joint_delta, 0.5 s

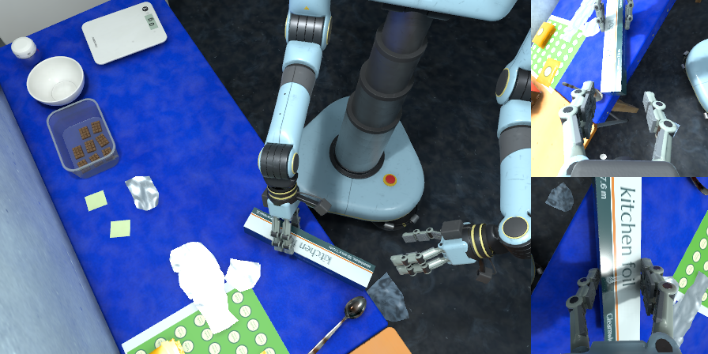R joints 6 -5 84 10 -65 97, 488 -156 39, 39 23 -89, 91 -21 35, 56. L joints 16 1 79 47 -86 -113, 488 82 133, 11 -72 -68, -90 22 -38, 66. Torso joints 471. Camera 795 -134 1070, -39 -10 -91, -24 97 -1

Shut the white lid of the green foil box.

R497498543495460507489 L500500501500500500500
